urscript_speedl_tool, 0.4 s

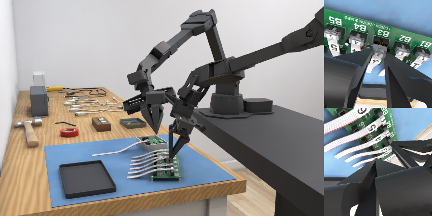R -18 241 932, 17 76 -63, 94 -32 -13, 0. L 23 285 867, -36 93 -1, 1 -1 -100, 16. Camera 331, 0 19 98, 100 0 0

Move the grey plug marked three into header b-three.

speedl(in_tool([0.000, 0.000, 0.000, 0.00, 0.00, 0.00]), a=5) # right
rq_move(255) # right
speedl(in_tool([0.004, 0.001, 0.010, 0.01, -0.01, -0.01]), a=5) # left
rq_move(232) # left
